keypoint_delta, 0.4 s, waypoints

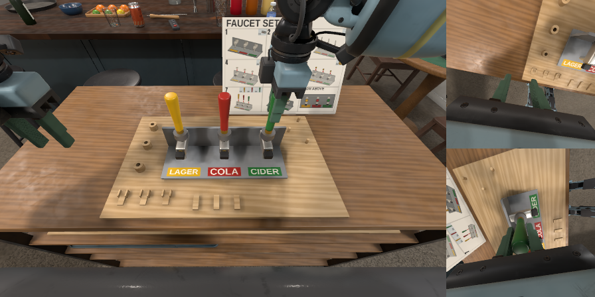R 113 256 312, 1 100 0, -1 0 -100, 26. L -317 247 220, 0 100 0, 100 0 0, 40. Base. Head 0 51. Camera 438, 0 78 63, 100 0 0

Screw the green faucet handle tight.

R500500500498500493501500507 L500500500500501500500501500
